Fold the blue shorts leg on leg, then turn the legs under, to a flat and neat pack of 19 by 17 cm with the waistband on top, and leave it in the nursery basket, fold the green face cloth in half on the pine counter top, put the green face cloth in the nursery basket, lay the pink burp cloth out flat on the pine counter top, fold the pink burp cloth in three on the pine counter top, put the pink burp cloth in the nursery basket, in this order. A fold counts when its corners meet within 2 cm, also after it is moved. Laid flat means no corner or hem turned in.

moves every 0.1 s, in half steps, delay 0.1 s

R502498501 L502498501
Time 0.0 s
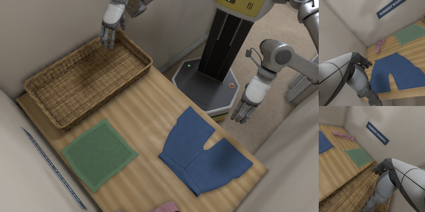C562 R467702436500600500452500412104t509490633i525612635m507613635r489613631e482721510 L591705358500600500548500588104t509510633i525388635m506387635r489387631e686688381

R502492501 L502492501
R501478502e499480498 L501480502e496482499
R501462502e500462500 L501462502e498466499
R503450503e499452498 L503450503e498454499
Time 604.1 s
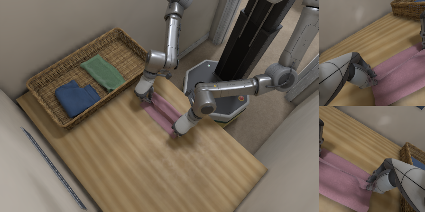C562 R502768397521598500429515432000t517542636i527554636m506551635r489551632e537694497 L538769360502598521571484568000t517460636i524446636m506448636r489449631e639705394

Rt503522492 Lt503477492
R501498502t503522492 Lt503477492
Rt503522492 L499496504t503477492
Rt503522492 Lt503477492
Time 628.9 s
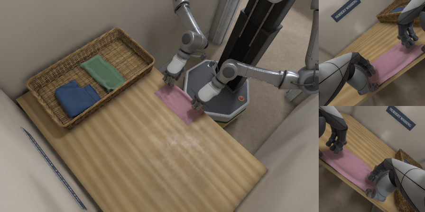C562 R536763423501600498433500426026t515530634i525572635m506572635r489573631e538709530 L564763392499600501577500564027t515471634i525428635m507428635r489428631e672706392

R517498518 L517500518
R515498517e498502509 L517498518
R514500515e498500507 L515498517
R512500513 L512498513
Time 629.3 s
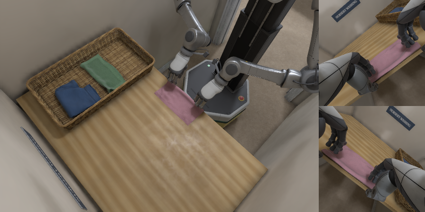C562 R539763426501600498433500426026t515530634i525572635m506572635r489573631e539711533 L568764395499600501577500564027t515471634i525428635m507428635r489428631e676707393

R509498510 L507498509
hold
hold
hold
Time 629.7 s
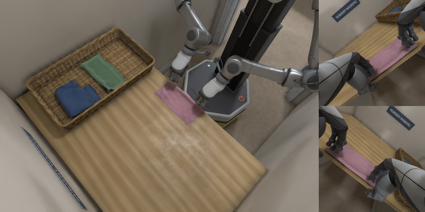C562 R541764428501600499433500426026t515530634i525572635m506572635r489573631e540711535 L570764397499600501577500564027t515471634i525428635m507428635r489428631e677707394

hold
R501502502 L502502501
R501506502 L503506503
R503510503 L501508504
R503510503 L501510502
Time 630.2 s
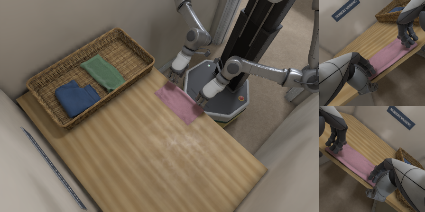C562 R541765428502600499433500426026t515530634i525572635m506572635r489573631e540711535 L570765397499600502577500564027t515471634i525428635m507428635r489428631e677707394

R501510502 L501510502
R498510501 L501510502
R496508499 L498508499
R495506497 L495508497e490498494
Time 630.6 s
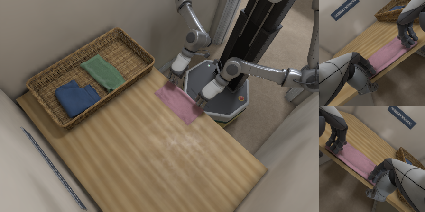C562 R541767428501600499433500426026t515530634i525572635m506572635r489573631e541712535 L570767397499600501577500564027t515471634i525428635m507428635r489428631e677708395

R495506495 L493506496
R495504497 L495504497
R498500499
hold
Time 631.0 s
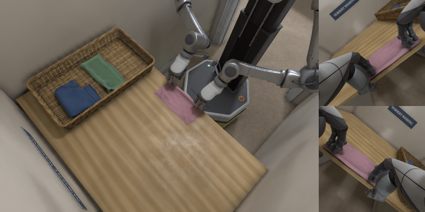C562 R540769427502600499433500426026t515530634i525572635m506572635r489573631e541712534 L569769396499600502577500564027t515471634i525428635m507428635r489428631e676708395

R501498502 L501498502
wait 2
R498502501 L498500501
R498504501 L498502499
R498504499 L498504499
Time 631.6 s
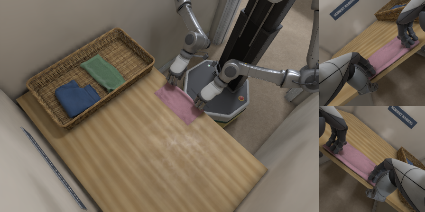C562 R539769426501600499433500426026t515530634i525572635m506572635r489573631e541712534 L568769396499600502577500564027t515471634i525428635m507428635r489428631e675708395

R497504497 L498504499
R495504497 L496504499
R498502499 L496504499
R498502501
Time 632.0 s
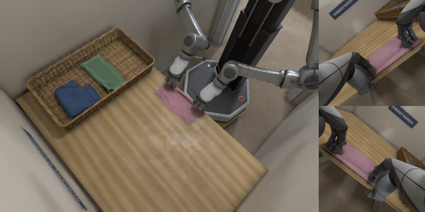C562 R539770425502600499433500426026t515530634i525572635m506572635r489573631e541712533 L568770395499600502577500564027t515471634i525428635m507428635r489428631e675708395

hold
R501498504
hold
hold
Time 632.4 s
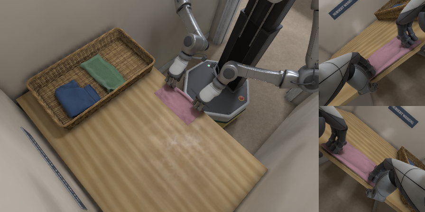C562 R538770425502600499433500426026t515530634i525572635m506572635r489573631e541712533 L567770395499600502577500564027t515471634i525428635m507428635r489428631e674708395

R501498502t500498500i500501500m500501500r500501500 Lr500499500
R501492502t499495500i500505500m500505500r500505500 L500492500t499504500i500496500m500496500r500496500
R501486502t499492500i500508500m500508500r500508500 L500484500t499507500i500493500m500493500r500493500
R499482502t498490500i500510500m500510500r500510500 L501480502t498510499i500490500m500490500r500490500
R500480500t498489500i500510500m500510500r500511500 L499480502t498511499i500490500m500490500r500489500
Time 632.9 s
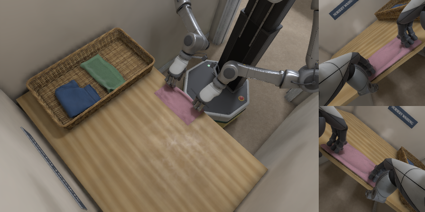C562 R538769425501600499433500426036t514525634i525577635m506577635r489577631e541712533 L567769394499600501577500564034t514474634i525424635m507424635r488424631e674708394

R497480497t498489500i500510500m500511500r500511500 L496482499t498511500i500489500m500490500r500489500
R494482493t499492500i500508500m500509500r500508500 L492482494t498509500i500491500m500491500r500491500
R487484491t499495500m500505500e486488485 L489484489i500494500
R484486486r500502500e484486481 L484486486
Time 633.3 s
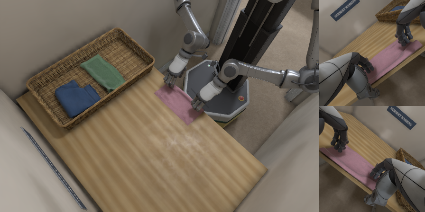C562 R537765424502600499433500426062t512512634i525590635m506590635r489591632e540711532 L566766394499600501577500564061t512488634i525411635m507411635r488410631e674707393

R481490484 L481490484
R483496484 L481494484
R484498486 L484498486
R484500488 L484500488
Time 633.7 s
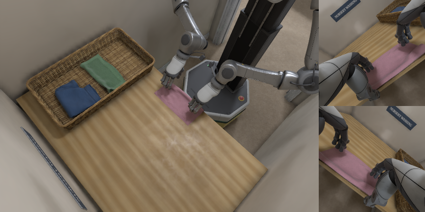C562 R534764421502600499433500426066t512510634i525591635m506592635r489593632e537708529 L563764390499600502577500564065t512490634i525408635m507408635r488408631e670706391

R485504490 L487504489
R487506489 L489506489
R487508491 L489506491e484496494
R492506492 L490506494
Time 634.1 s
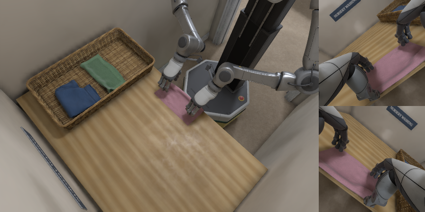C562 R530765418502600499433500426066t512509634i525591635m506592635r489593632e537708526 L559765387499600502577500564065t512490634i525408635m507408635r488408631e668706391

R495502497 L495504497
hold
hold
hold
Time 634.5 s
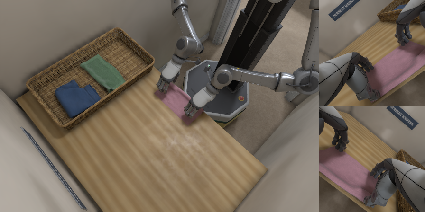C562 R529766416502600499433500426066t512509634i525591635m506592635r489593632e537707525 L558766386499600502577500564065t512490634i525408635m507408635r488408631e666705390

R503502503499500502500 L501500504498500501500
R503506503 L504504505
R503508503499500502500 L504506505499500502500
R503506503497500503500 L504506505499500502500
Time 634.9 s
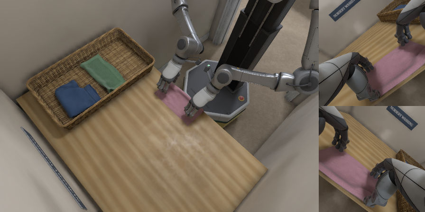C562 R529767417500600498433499426066t512509634i525591635m506592635r489593632e538708525 L558767386499600501577501564065t512490634i525408635m507408635r488408631e666706391

R502508501 L503508503499500502500
R501510502 L501510502
R498510501 L498510501
R496508499 L498508499
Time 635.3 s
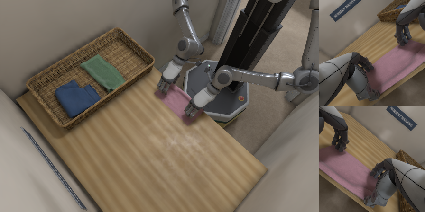C562 R530769416499600497433497426066t512509634i525591635m506592635r489593632e539709525 L559769386497600500577502564066t512490634i525408635m507408635r488408631e667707392

R495508497 L495508497
R495506497 L495506497
R495506497 L495506497
R495504497 L495504497
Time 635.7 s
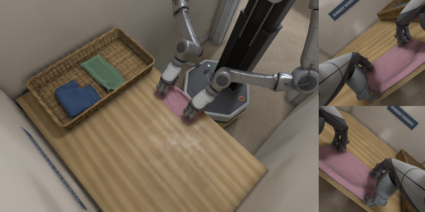C562 R529771416499600497433497426066t512509634i525591635m506592635r489593632e540709524 L558771385497600500577502564066t512490634i525408635m507408635r488408631e666707392

R498504499 L495504497
R498502499 L496502499
R498500501 L498500501
hold
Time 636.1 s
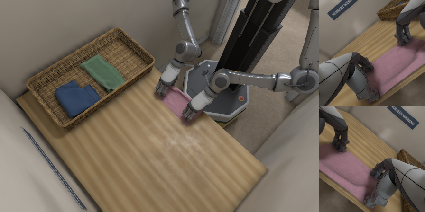C562 R528772415499600497433497426066t512509634i525591635m506592635r489593632e540709523 L557772384497600500577502564066t512490634i525408635m507408635r488408631e665707393

Rt500501500
hold
Rt500502500
R501502502
R501502502499500498500
hold
R501502502500500500500
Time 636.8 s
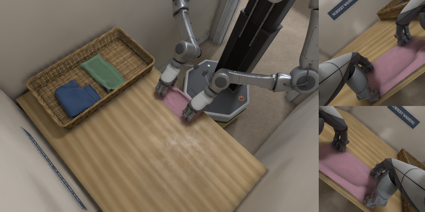C562 R528772415500600497433498426066t512509634i525591635m506592635r489593632e540708523 L556772384497600500577502564066t512490634i525408635m507408635r488408631e665707393

hold
Rt500502500
Rt500501500i500502500m500502500r500501500 Lt500501500i500499500m500499500r500499500
R498502501t499497500i500505500m500506500r500505500 L498498501t499505500i500496500m500496500r500496500
R496502499500502500500t499494500i500507500m500509500r500507500e496496493 L498498499t499506500i500495500m500495500r500495500
R493502498500504500500t499493500m500509500e497496490 L497498497t499504500
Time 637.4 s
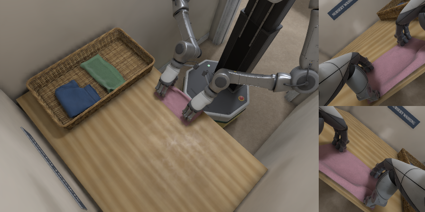C562 R527772414500600498433498426069t512508634i525594635m506593635r489594632e540708522 L556772384497600500577502564069t512492634i525407635m507407635r488406631e665707393

R493502498t499494500m500507500e500498492 L497498497t500501500i500499500
R496502501498502501500e501498496
hold
Lm499499500
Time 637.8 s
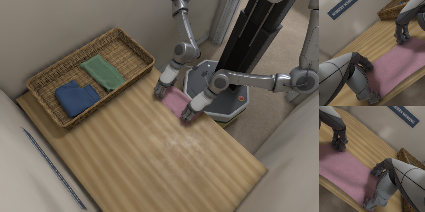C562 R526772413500600497431498427082t511502634i525599635m507602635r488600632e539708521 L556772383497600500577502564076t511495634i525403635m507404635r488403631e664707392

Rt499500500i500497500r500499500
Rt500508500i500494500m500497500r500496500
Rt500514500i499491500m500495500r500495500
Rt501517500i499491500m500494500r500495500
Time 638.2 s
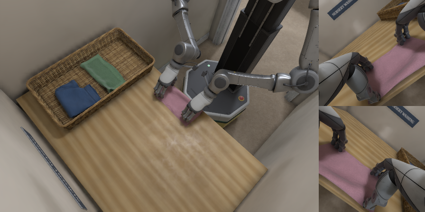C562 R526772413500600497431498428078t511504634i525594635m507602635r489597632e539708521 L556772383497600500577502564076t511495634i525403635m506403635r488403631e664707392

Rt500512500m500494500r500494500
Rt500506500i500496500m500494500r500493500
Rt500503500i501497500m500495500r500492500
Rt500502500m500496500r500494500
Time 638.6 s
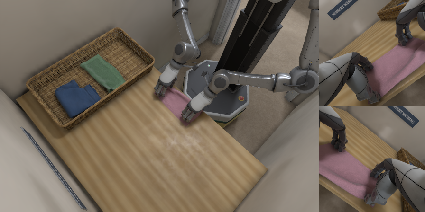C562 R526772414500600498431499428059t513514634i524586635m506594635r489589632e539707521 L556772383497600500577502564076t511495634i525403635m506403635r488403631e664707392

Rr500496500
Ri500499500m500498500r500497500
Rm500498500
Rt500501500
Rr500499500
hold
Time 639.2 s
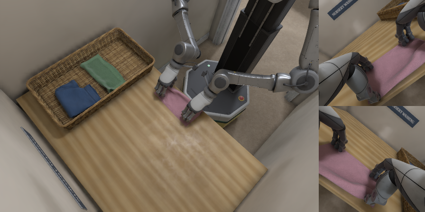C562 R526772413500600497431498428057t513514634i525584635m506590635r489582632e539707521 L556772383497600500577502564076t511495634i525403635m506403635r488403631e664707392

hold
Rr500499500
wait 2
Rt500499500i500501500m500501500r500502500
Rt499495500i500508501m500505501r500509500
R501502502t498489500i500514501m500510501r500517500
Rt498487500i500515500m500510500r500517500
R501502504t498489499i500509499m500509499
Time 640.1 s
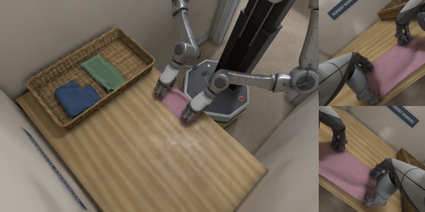C562 R526772413500600497431498428072t511507634i525595636m506596636r489595632e539707521 L556772383497600500577502564076t511495634i525403635m506403635r488403631e664707392

Rt499492499m500506499
Rm500504500
Rm500501500
Rm500499500
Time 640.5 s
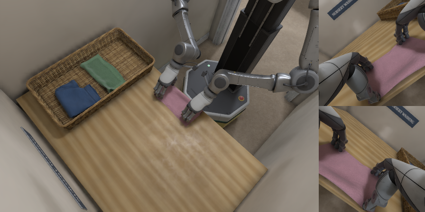C562 R526772413500600497431498428087t510499634i525601635m507604635r489602632e539708521 L556772383497600500577502564076t511495634i525403635m506403635r488403631e664707392

Rm500498500
Rt500499500
Rm500498501
Rt500501500
hold
R501498504 L499496502
R501492502t500501500m500498500 L499492502
R501486502 L501486502
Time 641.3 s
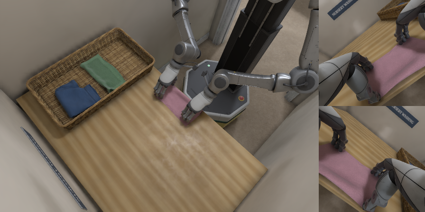C562 R526772414500600497431498428086t510499633i525601635m507601636r489602632e539708522 L556772383497600500577502564076t511495634i525403635m506403635r488403631e664707392

R501480502t500501500m500500499 L502482501
R501482502m500501500 L501484504
hold
hold
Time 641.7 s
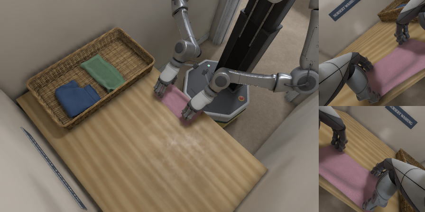C562 R526769414500600497431498428085t510500634i525601635m507601635r489602632e538707522 L556769383497600500577502564076t511495634i525403635m506403635r488403631e665706391

L501498502
hold
R501498504502500499500 L500498500
L498496499501500498500
R503498503503500497500 L493496496503500495500
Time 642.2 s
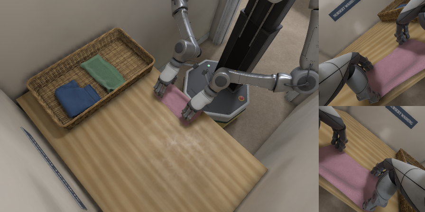C562 R526769414500600498431499428085t510500634i525601635m507601636r489602632e538707522 L556769383497600500577502564076t511495634i525403635m506403635r488403631e664706391

R503498503503500495500 L490496493503500495500
R503498503503500495500 L490496493503500495500
R503498503505500496500 L489496491505500495500e475488484
R503500503505500496500 L490502493505500495500e473488487
